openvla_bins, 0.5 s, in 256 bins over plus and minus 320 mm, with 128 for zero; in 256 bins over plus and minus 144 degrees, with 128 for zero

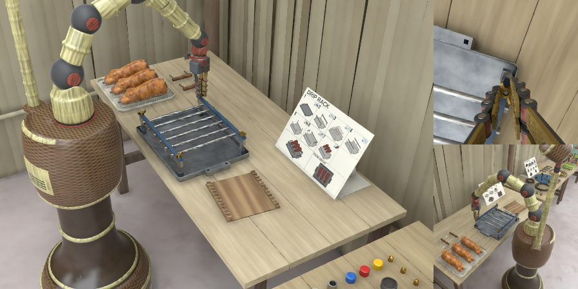R -78 -244 2622, 0 82 58, 63 -45 63, 15. Base. Camera 1462, 0 -81 -58

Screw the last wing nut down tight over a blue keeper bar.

128 128 128 129 174 161 16 128 128 128
